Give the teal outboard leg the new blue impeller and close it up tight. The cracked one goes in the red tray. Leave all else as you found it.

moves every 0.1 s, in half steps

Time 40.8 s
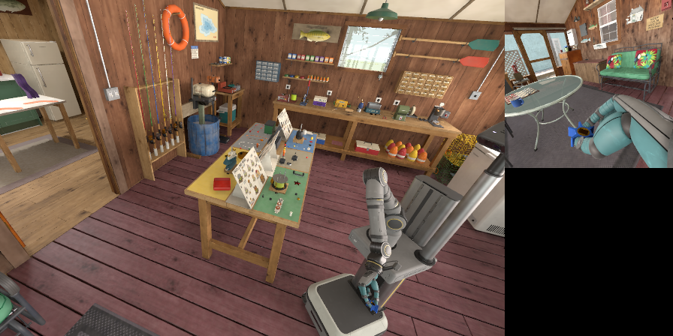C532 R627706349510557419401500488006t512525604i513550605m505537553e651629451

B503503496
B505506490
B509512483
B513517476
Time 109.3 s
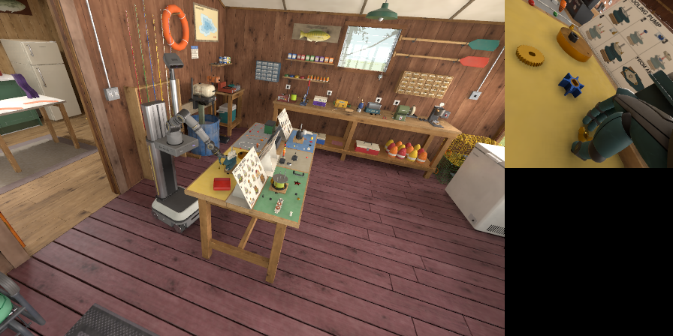C532 R453749660500600500600500510028t513519604i518561605m503558605e376642655

Rt501508498i500495499
hold
Rt500505499i500496499
Ri500498500
Rt499495502i500502501m500503500
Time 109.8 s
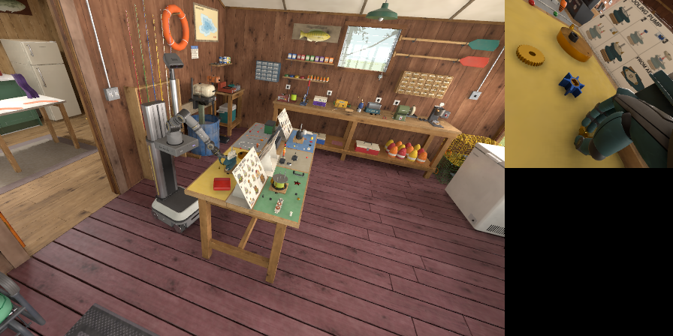C532 R453749660500600500600500510016t513527603i518555604m503556605e376642655

Rm500503501
hold
Ri500502501
R501492497t500497501i500502501
R501482497t500497500
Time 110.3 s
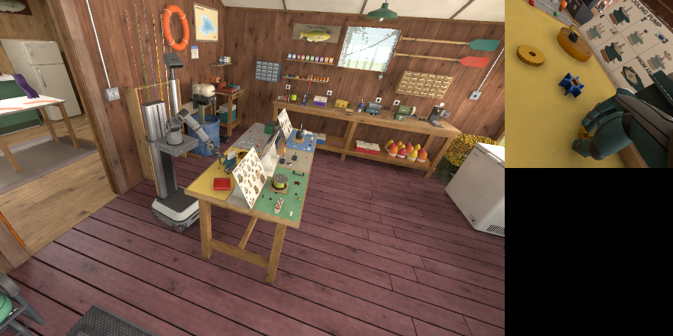C532 R453748660500600500600500510025t513521605i518558606m503558606e376642655

R501464497t500498500m500501500
R499448498502502499500t500500499
R498436494505506497500t500501500i500499500m500499500
R496430488510512493500
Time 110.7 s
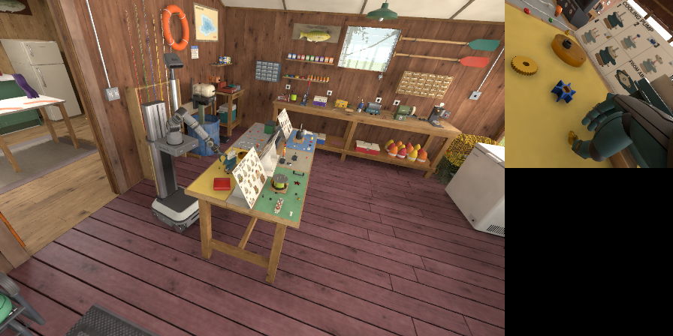C532 R453741660501600501600499508025t513521604i518558606m503558606e372639654

R495432482516520491500
R491436477521526488500
R491444472525530487500
R488446469529534485500
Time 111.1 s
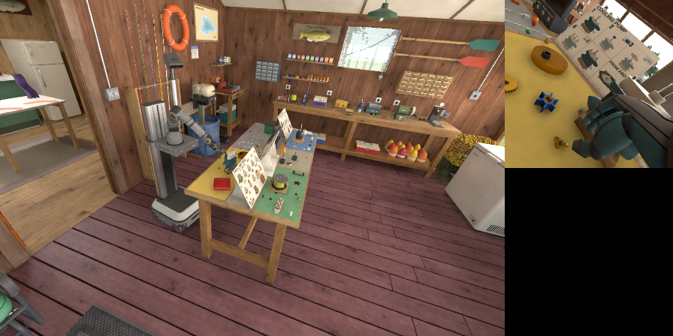C532 R452731656508599511600493494024t513521604i518558606m503558606e364636652

R487450468530536484500
R489450466529536482500
R490452468529536482500
R490452468527536483500
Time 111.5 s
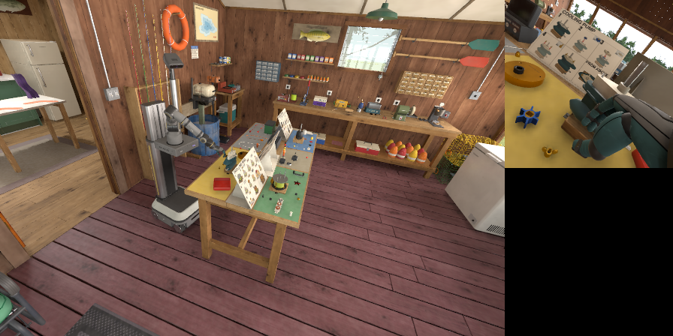C532 R451723652520595524595487473024t513521604i518558606m503558606e355635649

R491454470530536484500
R494454467530536484500
R499456467530536484500
R505456465530536484500
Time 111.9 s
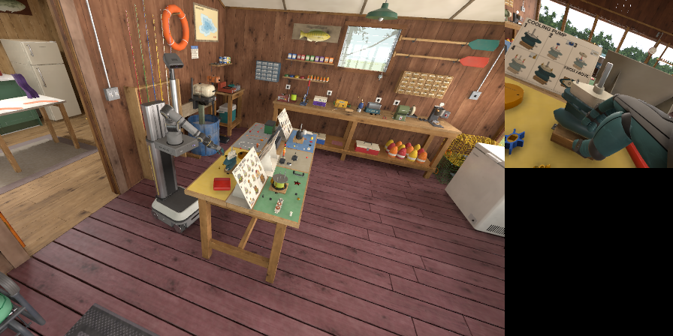C532 R450716647533588533587485453024t513521604i518558606m503558606e348634648

R509458464529536485500
R515458465527536483500
R515460465527538483500
R516460464529538482500
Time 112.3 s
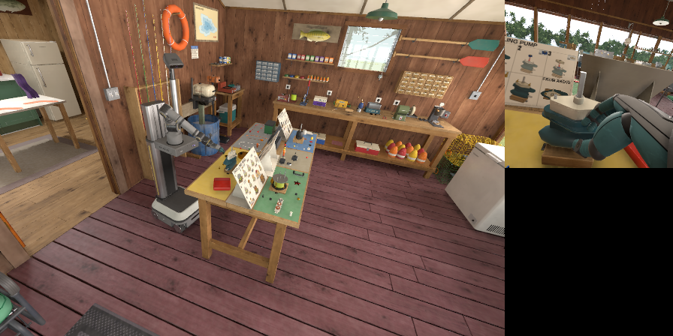C532 R453709642548579538575486435024t513521604i518558606m503558606e346633648

R515460465529538482500
R516460464529536482500
R516460467527536483500
R514460468529536485500
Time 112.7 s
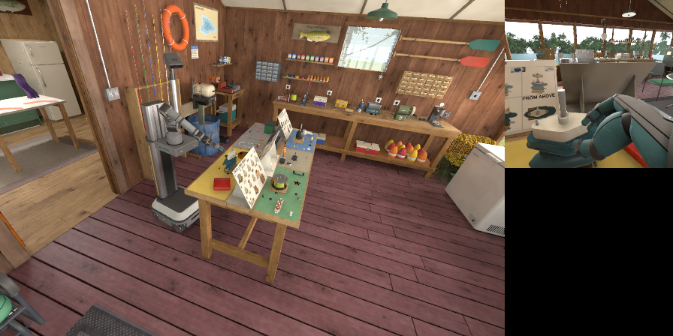C532 R456703637562568539559492420024t513521604i518558606m503558606e345632649

R512464472527532486500
R509468474522528487500
R505474479518522490500
R504480485511516492500
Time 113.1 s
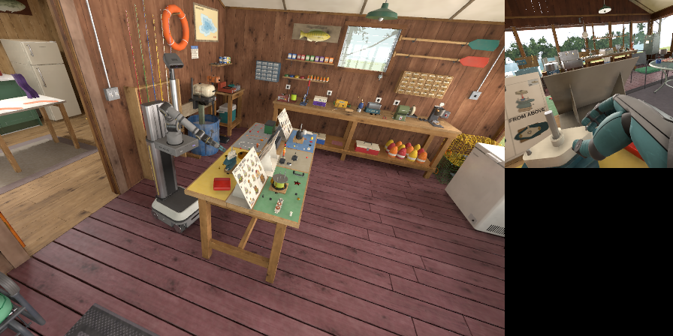C532 R457698633572559537546499411024t513521604i518558606m503558606e345630651

R502488492507510495500
R502494496503506498500
R501498497
hold
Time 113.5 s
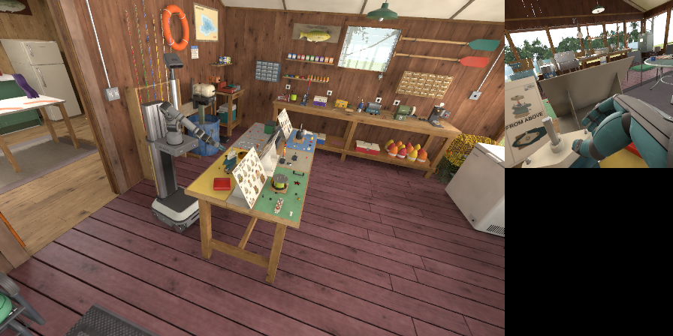C532 R458696632574557535543500410024t513521604i518558606m503558606e346629652

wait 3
Rt500499500i500502500m500500499
Rt500492501i499510501m500492494
Rt500482502i498521501m501484481
Rt500477500i496524499m501482469
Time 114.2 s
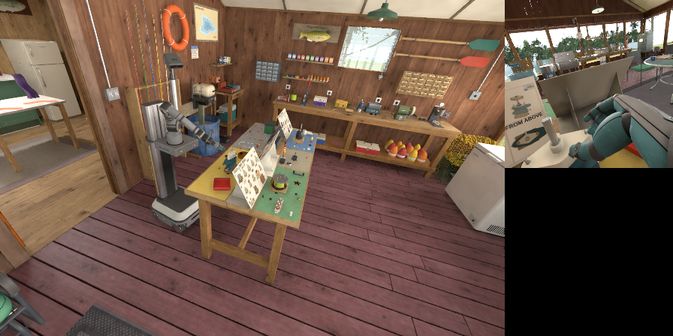C532 R458696632574557535543500410036t513510606i516572607m505546594e346629652

Rt500476498i496521497m501488467
Rt500483497i498512497m500494478
Ri498507498m501498488
Rm501499494
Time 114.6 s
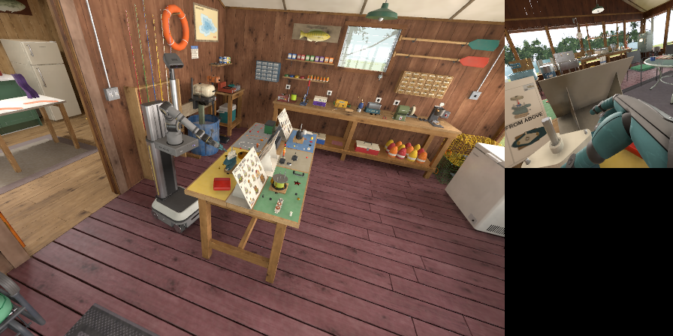C532 R458696632574557535543500410060t513490603i513589604m505537565e346629652

hold
Rm500500498
R500500500t500504501i500499500
R503502501t500509503i500495502m500500499
R507504503t500506501i500498501m500500501
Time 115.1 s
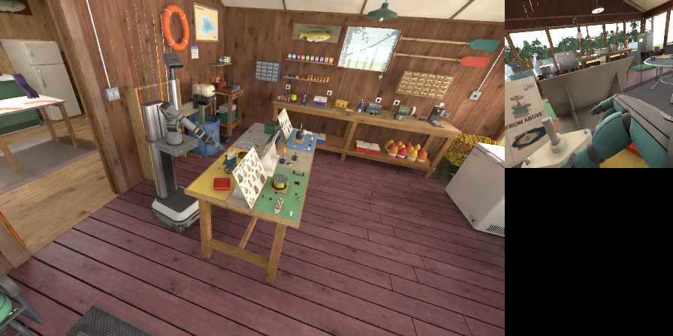C532 R458697632574557535543500410055t513494605i513587605m505537562e346629652

R511508505t500504500i500494501m500500501
R515512507t500503500i500494501
R518514509t500504500i500495501
R522516511t500505500i500494499m500500499
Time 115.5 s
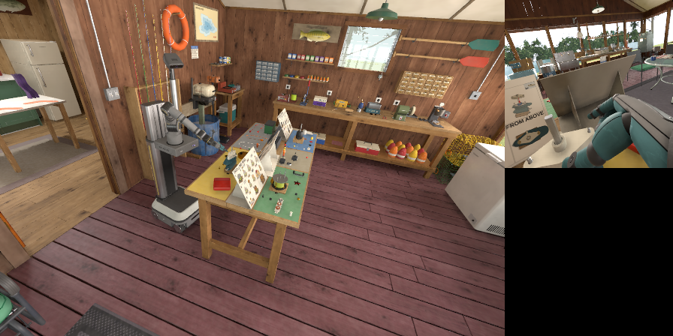C532 R460698634574557535543500410046t513499605i513578607m505537563e348630652

R524518510
R525520512t500504500i500496499
R524520510t500504500i500501499
R525518512t500509500i500497500e531508503
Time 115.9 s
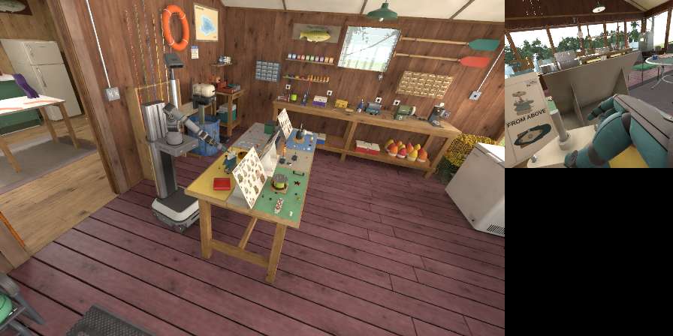C532 R464701635574557535543500410039t513504605i513574606m505537562e352632651

R524518510t500509500e531508503
R525518512t500503500i500492500e531508503
R524518510t500502500i500497500e529510499
R524518510t500502500i500497500
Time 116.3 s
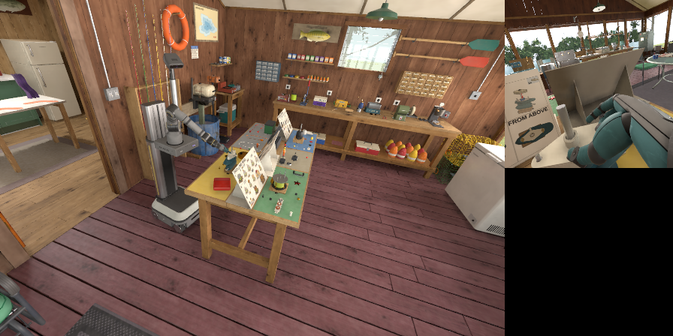C532 R468704637574557535543500410030t513510605i513569606m505537562e357633651

R522518511i500497500
R521516510t500500499i500498500
R518514509t500504499i500494499m500500499
R515512507t500501500i500498500m500500501
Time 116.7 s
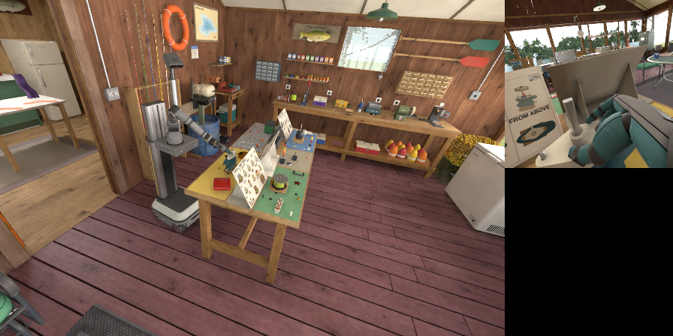C532 R471707639574557535543500410025t513513604i513564605m505537562e361635651

R511508505t500506500i500493499m500500499
R507504503t500500501i500502500m500500501
Ri500502500
Rt500498500
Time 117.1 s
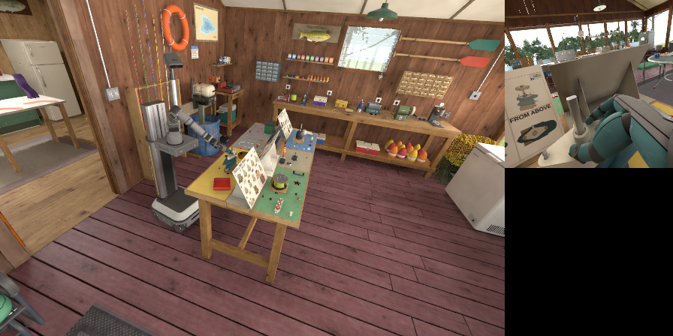C532 R472708639574557535543500410025t513514605i513565605m505537563e363636651

hold
Rt500506500i500495500
hold
Ri500495500
Rt500505500i500495500
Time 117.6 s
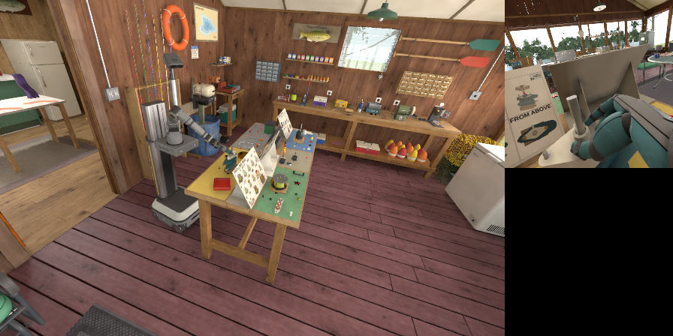C532 R472708639574557535543500410018t513519605i513561605m505537563e363636651

Rt500505500i500495500
Rt500505500i500495500
Rt500500499i500495500
Rt500499500i500495500
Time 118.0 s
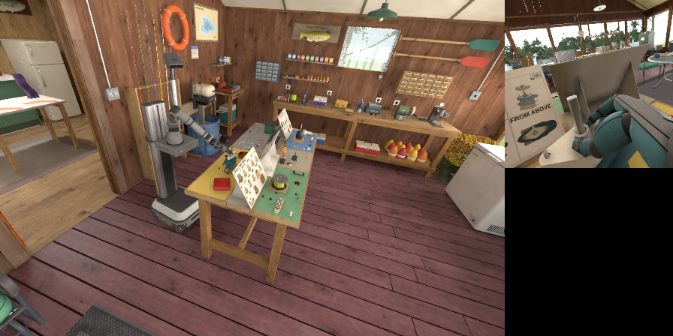C532 R472708639574557535543500410012t513522605i513556606m505537563e363636651

Rt500504499i500498499
Rt501510498i501494498m500500498
Rt501516496i502490497m500500497
Rt501515496i502488496
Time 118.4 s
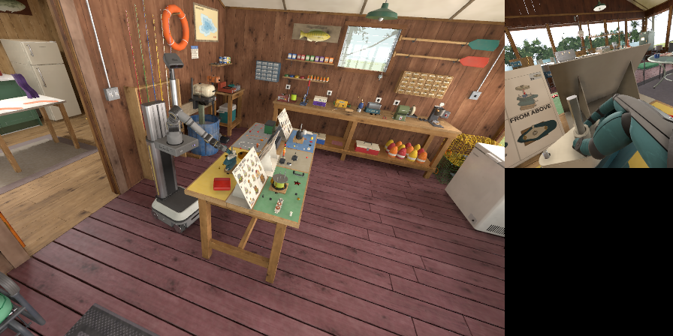C532 R472708639574557535543500410010t513523604i513554605m505537561e363636651

Rm500500497
R501500497m500500497
hold
Rm500500497
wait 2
R499496498m500500498
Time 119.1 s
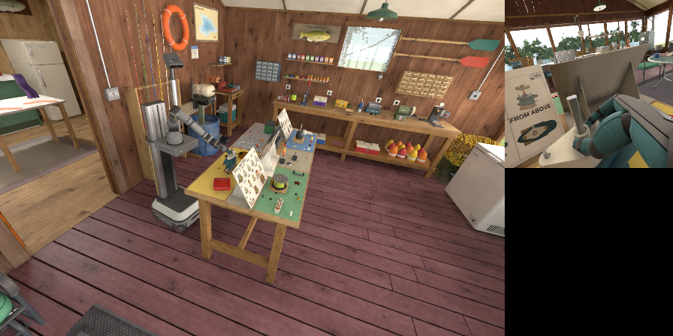C532 R472708639574557535543500410010t513523604i513554605m505537556e363636651

R500492500
R500482500
R500470500m500501498
R500452500
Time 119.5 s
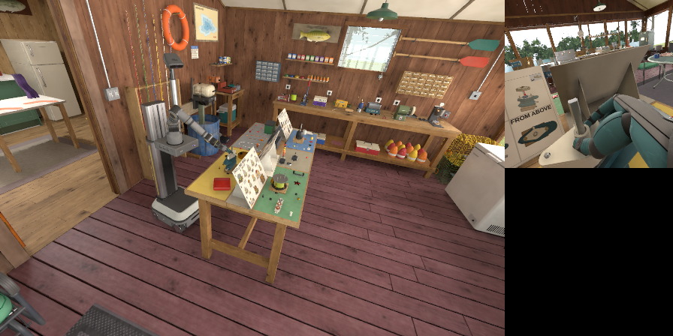C532 R472706639574557535543500410010t513523604i513554605m505537554e362634652

R499436498
R499418498
R499408498
R499406498
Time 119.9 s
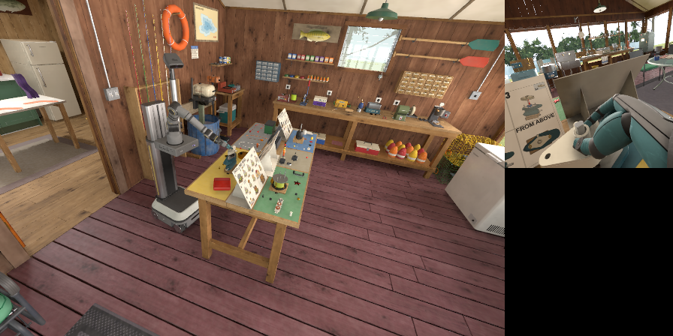C532 R472695639574557535543500410010t513524604i513554605m505538553e359629658

R499410498
R496420498
R487432499
R471452496
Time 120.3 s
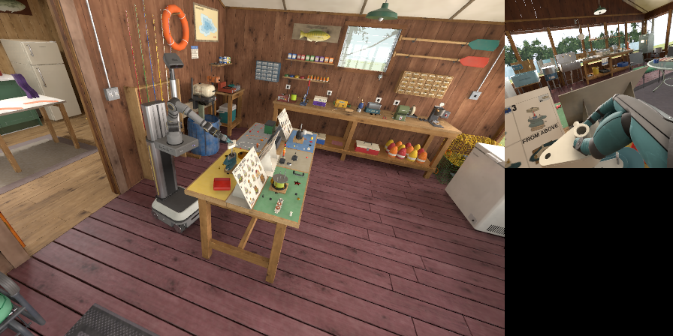C532 R471682639574557535543500410010t513524604i513554605m505538553e356623665

R451472493
R427500480
R413524470
R405550459
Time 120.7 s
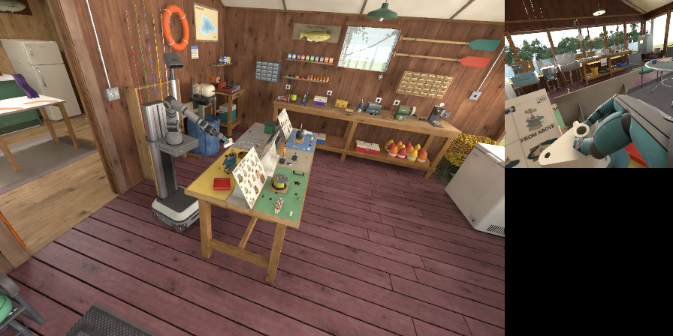C532 R462680637574558535543500410010t513524604i513554605m505538553e347622664

R407568450
R413584446
R422598444
R433608446
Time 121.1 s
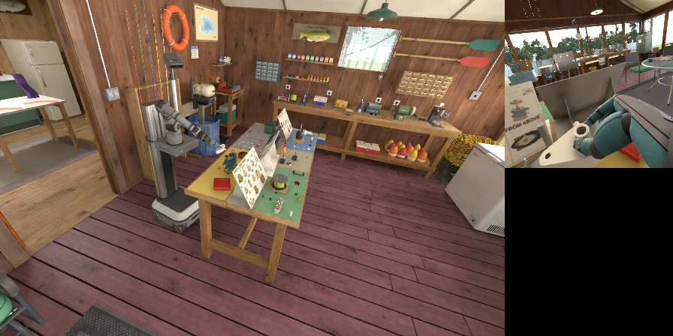C532 R448692629574558535543500410010t513524604i513554605m505538553e335629653

R442618448
R447624449
R451626451
R454626454
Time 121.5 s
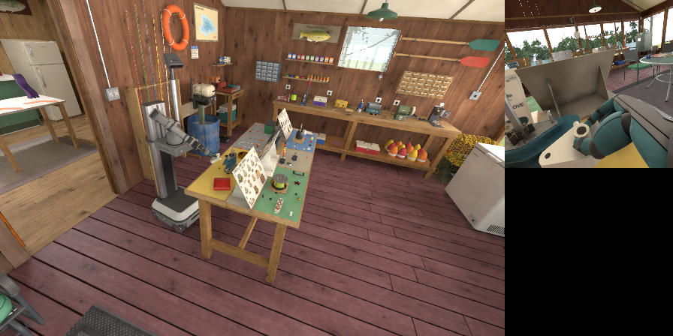C532 R440711621574557535543500410010t513524604i513554605m505538553e328643640

R460626460
R467624467t503513496
R476616476
R485602486
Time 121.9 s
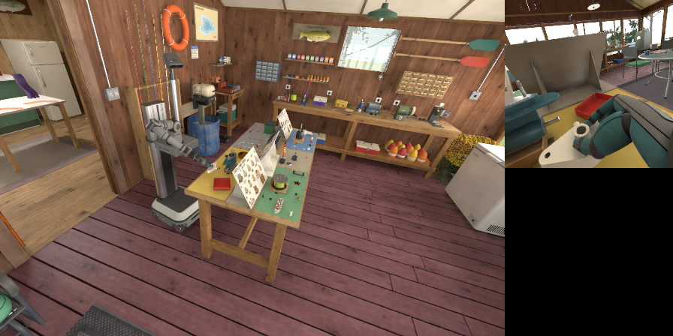C532 R434730615574557535543500410010t514524604i513554605m505538553e323661633

R493584493
R498560497
R499542498
R500524500
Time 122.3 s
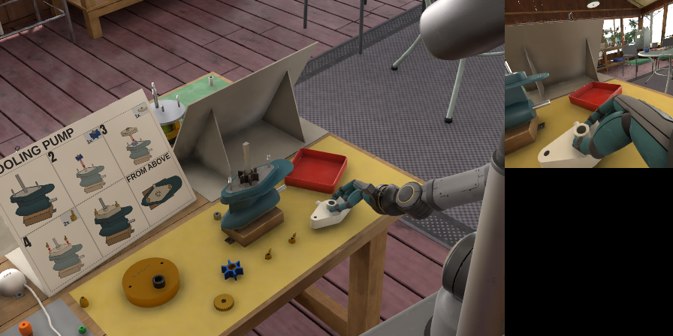C537 R531744531418557505506500600010t514524604i513555605m505538553e619674463

hold
R500506500
Rt500510498i501491498
Rt500503499i500497499
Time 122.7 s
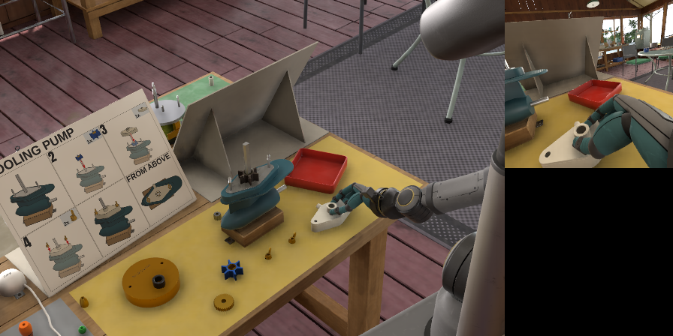C537 R531746531418557505506500600010t514524604i513555605m505538553e619675463

Rt500499500i500501500
Rt500499500i500501500
Rt500498500i500502500
Rt500498500i500502500
Rt500494500i500506500m500500501
Rt500492500i500510500m500499505
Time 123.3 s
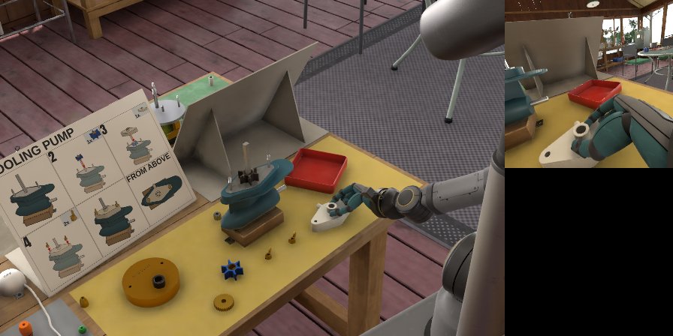C537 R531746531418557505506500600017t514519605i513560605m505538553e619675463

Rt499493500i500508500m500498506
Rm500499506
Ri500501500m500500505
hold
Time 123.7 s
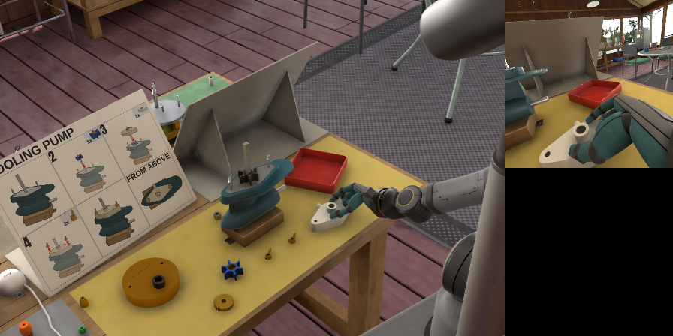C537 R531746531418557505506500600025t513514604i513566605m505536560e619675463

hold
Rm500500501
hold
Rm500500501
Rt499499500
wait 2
R500492500
R500480500
R496462500t499499500
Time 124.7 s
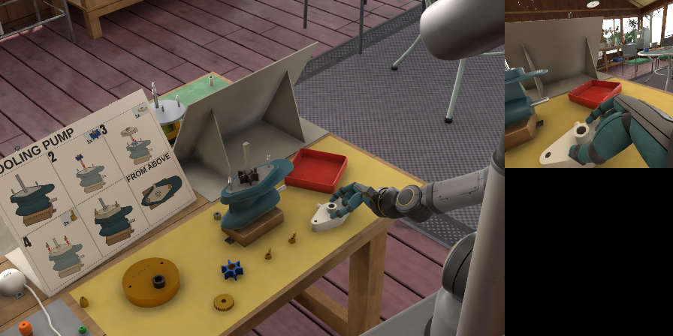C537 R531745531418557505506500600026t513513604i513566605m505537562e619675463

R492444498t500498500i500501500
R480426495499504497500
R467410490498508495500t500498500i500503500
R449400486497512492500
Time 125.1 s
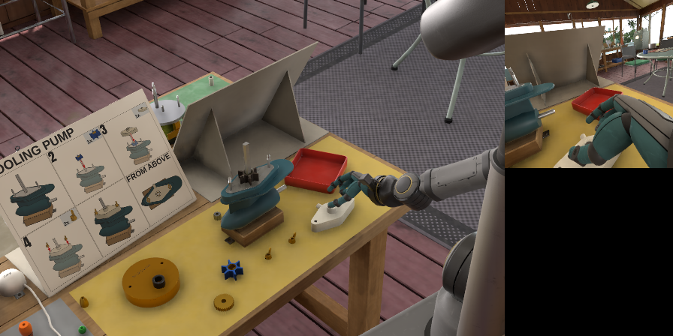C537 R529735530419558506508500600028t512511604i513567605m505537562e616663463

R433396483498516490500t500498500
R418396480497518487500
R409398477498520486500i500501500
R400404473498522486500
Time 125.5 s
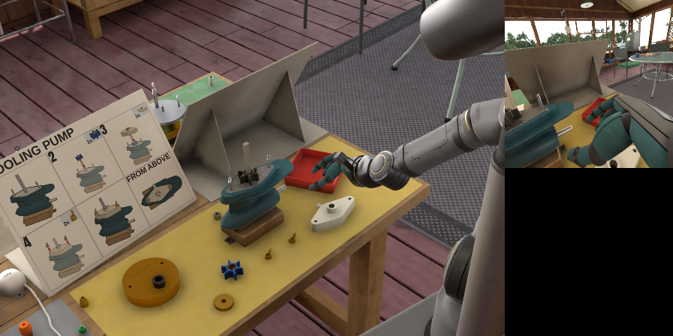C537 R518719528423563512516501599031t512510604i513569605m505537562e598640460

R396410471498522486500
R400418473500520487500
R407428477499518488500
R427444482499514493500
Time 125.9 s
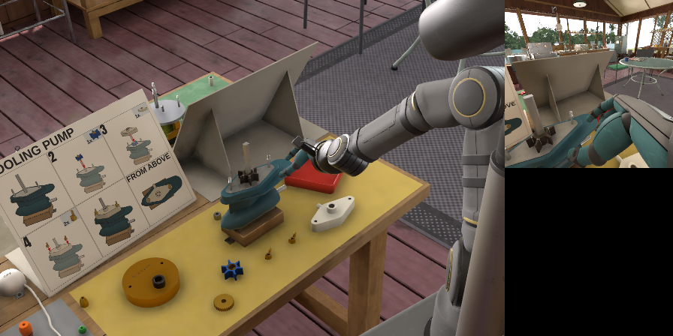C537 R503707524430569519527500596031t512510604i513569605m505537562e575626449

R445462484498512495500t500499500
R469478491
hold
hold
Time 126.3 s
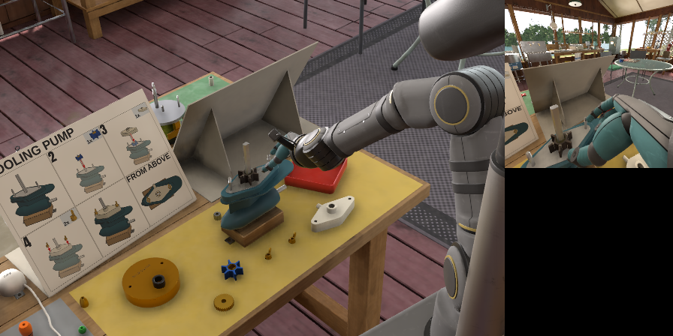C537 R496702522433571522532500595032t512509604i513569605m505537562e568624445

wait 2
R500500500
R500502500
R496506503
R492510507
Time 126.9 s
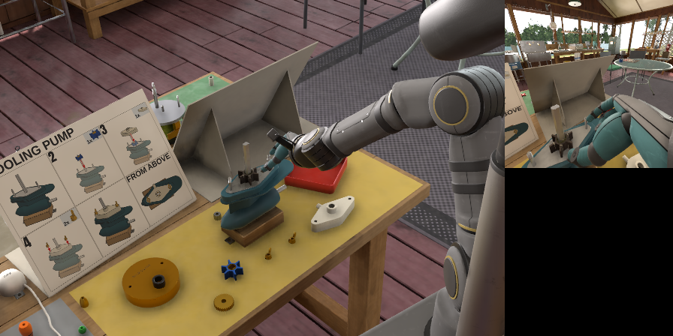C537 R495702522433571523532500595032t512509604i513569605m505537562e568624445

R483520512
R474530516
R465540521
R462544524e484542559
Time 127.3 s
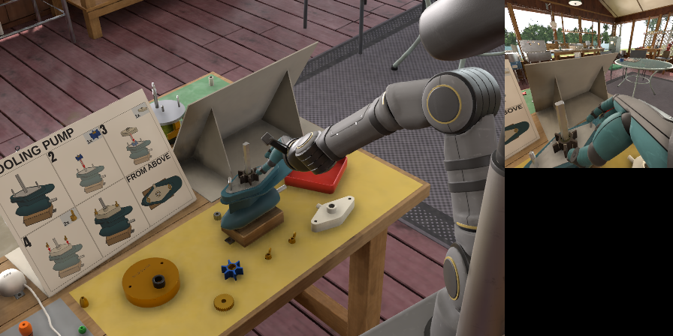C537 R492706524433571522532500595032t512509604i513569605m505537562e566627450

R462544524
R465538521
R472530515
R480522510
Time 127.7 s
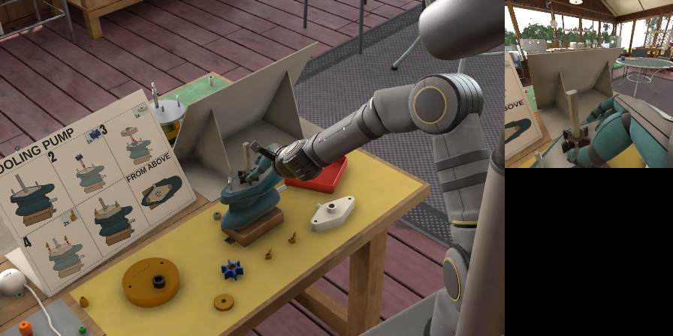C537 R486712527433571522532500595032t512509604i513569605m505537562e564633458

R488514505
R494508504
hold
R497502501
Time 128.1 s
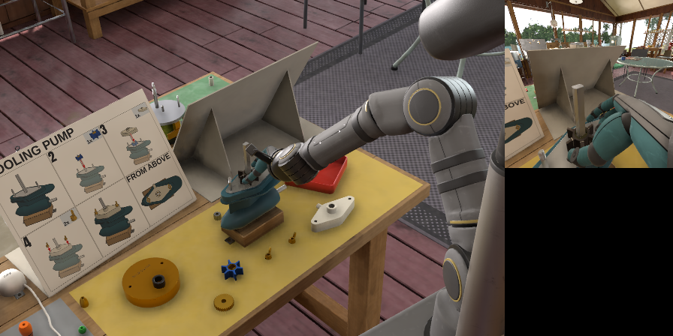C537 R485714528433571523532500595032t512509604i513569605m505537562e563635460

hold
Rt501503500i500497500
Rt501505500i500495500
Rt500505500i500495500
Rt500505500i500495500
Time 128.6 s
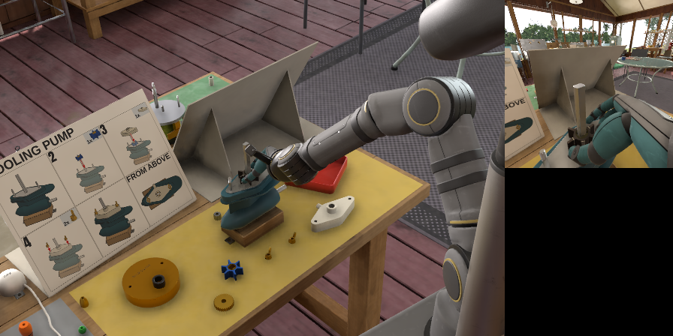C537 R484715528433571523532500595026t513512605i513565605m505537562e562635460

Rt500504500i500495500
Rt500504500
Rt500504500i500496500
Rt500504500i500496500
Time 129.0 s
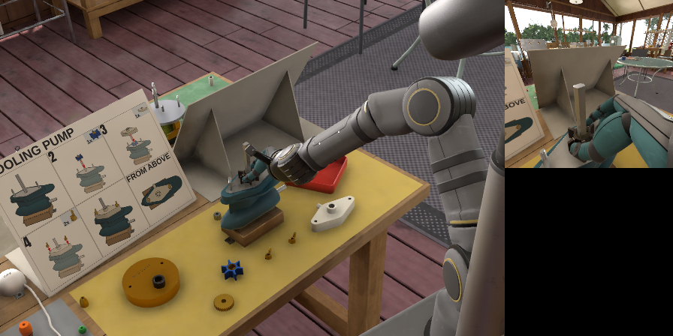C537 R484715528433571523532500595019t513517605i513561605m505537562e562635460

Rt500504500i500496500
Rt500505500i500496500
Ri500496500
Rt500502500i500498500
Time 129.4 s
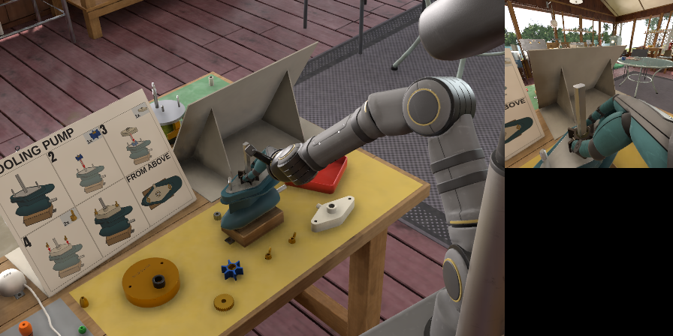C537 R484715528433571522532500595015t513520605i513557605m505537562e562635460

Rt500506499i501495499m500500498
Rt500508498i501493498m500500497
hold
Rt500510498i500492498m500500497
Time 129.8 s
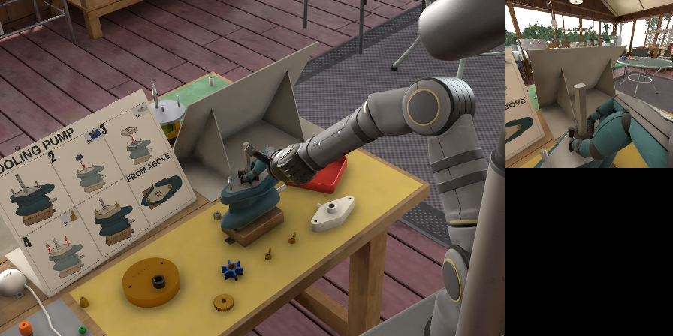C537 R484715528433571522532500595012t513521604i514554605m506537560e562635460

Rm500500497
hold
Ri501493498m500500497
Rt501510498
Rm500500497
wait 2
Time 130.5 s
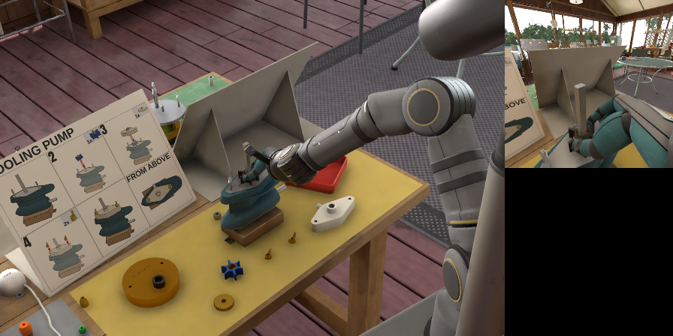C537 R484715528433571522532500595011t513521605i513554605m506537554e562635460

R502498501m500501498
R502494501
R502486501
R502476501
R502462501
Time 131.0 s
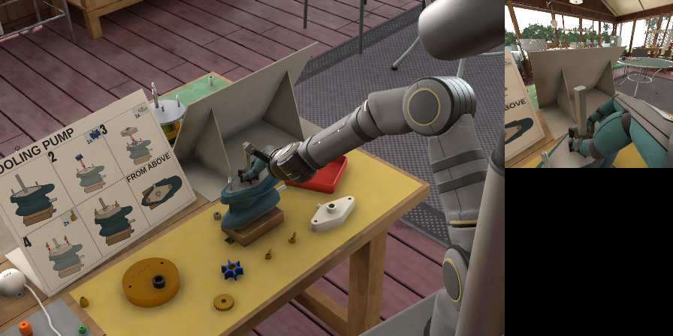C537 R484713528433571522532500595012t513522605i513554605m506538552e562635459

R502450501
R502436501
R502426501
R502422501
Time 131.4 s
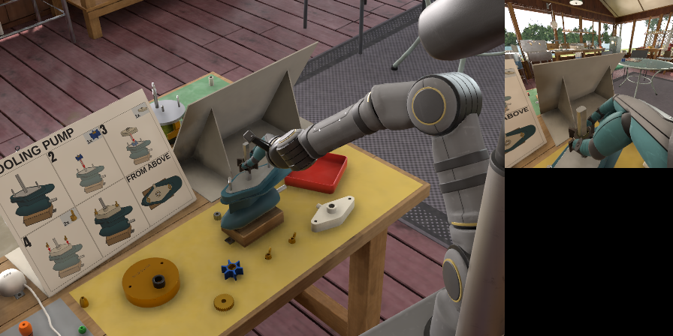C537 R484705528433571523532500595012t513522605i513554605m506538552e563631454

R502420501
R504424502
R504428502
R505440504
